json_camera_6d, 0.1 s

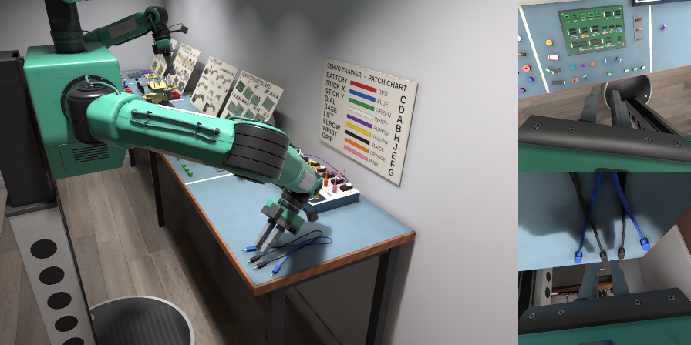R 8 195 1031, -56 82 -6, 59 35 -73, 19. L -344 -398 1540, 22 92 31, 12 29 -95, 19. Base. Camera 669, 0 -90 -44
{"right": {"position": [0.008, 0.195, 1.031], "rotation": [0.582, 0.445, 0.681, 0.588, 0.349, -0.730], "gripper": 0.019}, "left": {"position": [-0.344, -0.398, 1.540], "rotation": [0.969, -0.243, 0.047, 0.120, 0.295, -0.948], "gripper": 0.019}, "base": [0.000, 0.000, 0.000]}

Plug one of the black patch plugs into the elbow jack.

{"right": {"position": [-0.001, 0.214, 1.032], "rotation": [0.584, 0.445, 0.679, 0.585, 0.350, -0.732], "gripper": 0.019}, "left": {"position": [-0.343, -0.398, 1.540], "rotation": [0.969, -0.243, 0.047, 0.120, 0.295, -0.948], "gripper": 0.019}, "base": [0.000, 0.000, 0.000]}
